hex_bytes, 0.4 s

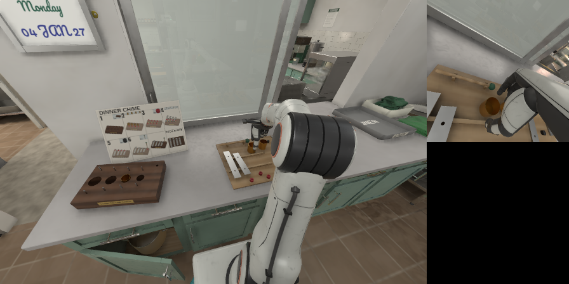R 250 562 678, -1 100 -6, 11 6 99, 50, tips 22 18 176, 22 115 178, 9 62 105, -14 57 93, -30 56 84. Base. Camera 1563, 0 64 77, 100 0 0

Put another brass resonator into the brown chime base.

7FB81994880480D7F1B6B8028297B28017B7779800800800800800800800800800800800800
